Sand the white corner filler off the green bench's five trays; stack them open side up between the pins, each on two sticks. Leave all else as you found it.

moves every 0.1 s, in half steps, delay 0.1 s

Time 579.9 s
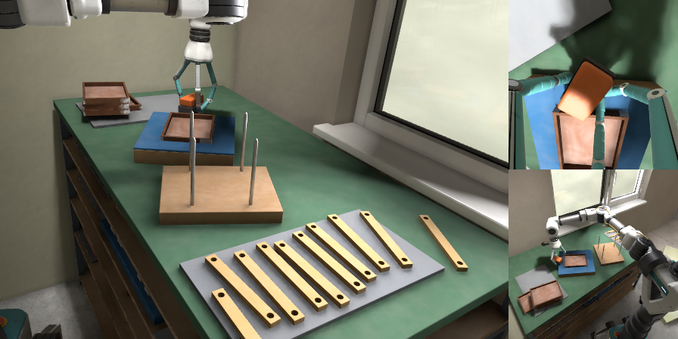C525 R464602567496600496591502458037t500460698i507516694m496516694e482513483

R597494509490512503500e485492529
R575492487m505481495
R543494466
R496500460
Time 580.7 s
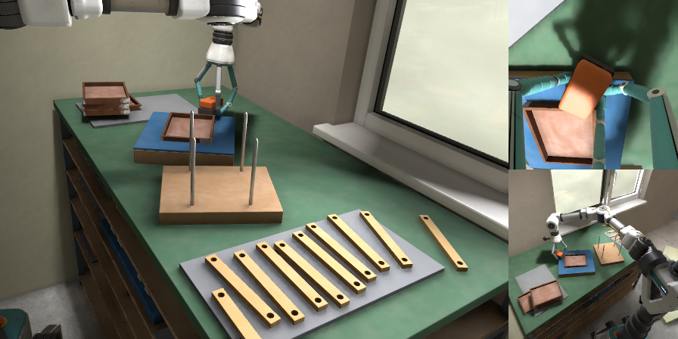C525 R477602565494599491588501452036t500459699i508515694m498515693e482513482

R523492486
R489498469
R461502473
R474498506
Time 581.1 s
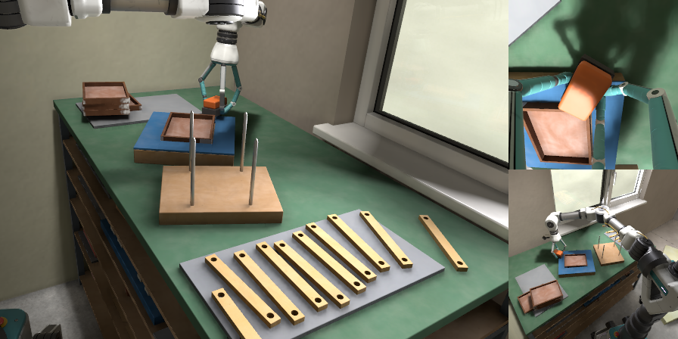C525 R481602565494599491587501452036t500459699i507515694m497516693e482513483

R503494528t501536491i487476491m498481498
R526490516
R523492486
R489498469
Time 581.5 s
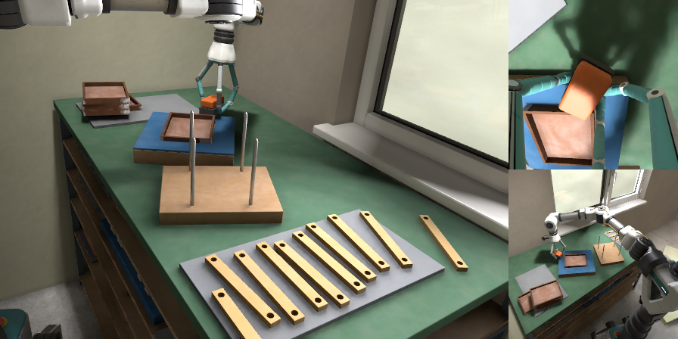C525 R480602568494599491588501452036t500459699i507515694m496516693e481513485

R461502473
R474500506
R506496528
R527490514
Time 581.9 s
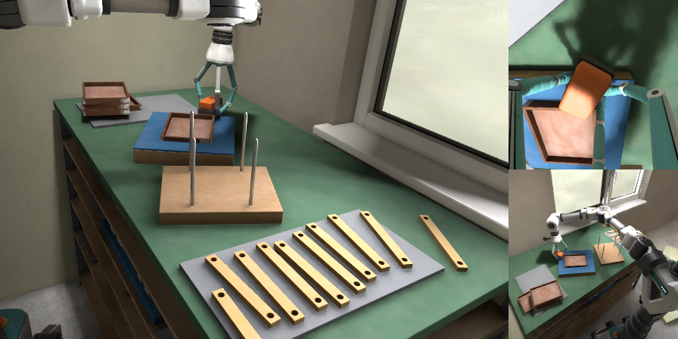C525 R477602565494599491588501452036t500459699i507515694m496516694e482513482

R523492486
R489498469
R462502475
R475498508t501536491i490476492m500480497e494494519
